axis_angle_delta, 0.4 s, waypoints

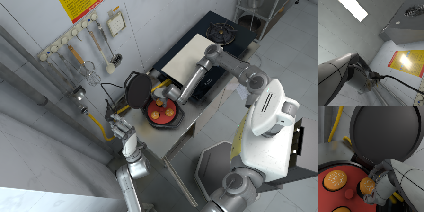R 633 -192 648, 0 0 -100, 97 -24 0, 48, tips 13 17 134, 25 82 136, 7 81 136, -11 43 69. L 617 189 1225, 90 -29 33, 42 32 -85, 3, tips 18 -42 131, 17 -76 133, 7 -49 68, -11 -46 60. Base. Camera 268 370 1953, 24 -36 -90, -93 -36 -11

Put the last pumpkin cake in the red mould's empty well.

right position: 0.1 -0.2 -2.1; rotation: -0.27 0.93 -0.26 0.2; gripper: 4.4; thumb: -0.1 0.3 0.0; index: 0.0 -0.1 0.0; middle: 0.0 -0.3 0.0; ring: 0.0 0.0 0.0
left position: 0.0 0.0 0.0; rotation: -0.71 -0.70 -0.05 0.2; gripper: 0.0; thumb: -0.1 -3.5 -2.0; index: 1.1 6.0 -3.9; middle: 0.0 0.1 0.0; ring: 0.0 0.0 0.0
base: 0.0 0.0 0.0
